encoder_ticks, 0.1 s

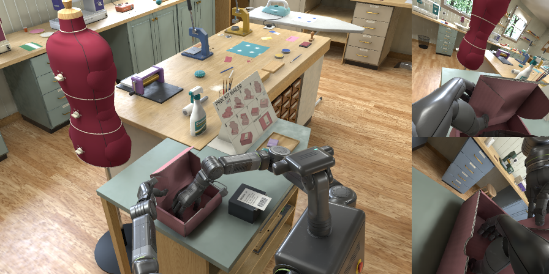R joints 95 27 -75 92 80 -63 -13, 572 0 858, 19 -4 -98, 29 96 2, 53, tips 15 13 124, 21 81 125, 4 81 125, -13 81 121, -27 83 109. L joints 113 41 -100 86 116 -23 52, 654 48 980, -4 -86 -50, -100 4 0, 33, tips 14 -27 123, 21 -73 125, 4 -76 124, -13 -75 122, -28 -76 110. Torso joints 155. Base. Camera -92 731 1920, 50 -65 -58, -80 -60 -2
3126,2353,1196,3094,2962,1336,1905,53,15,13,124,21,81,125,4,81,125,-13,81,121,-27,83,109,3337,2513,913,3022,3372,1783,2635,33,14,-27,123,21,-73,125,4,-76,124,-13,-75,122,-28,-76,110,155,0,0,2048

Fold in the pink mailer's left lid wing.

3116,2351,1186,3091,2953,1339,1908,51,20,17,124,22,86,126,4,81,125,-13,81,121,-27,83,109,3340,2492,910,3003,3365,1787,2647,32,15,-27,123,21,-73,125,4,-74,124,-13,-71,122,-28,-72,110,154,0,0,2048
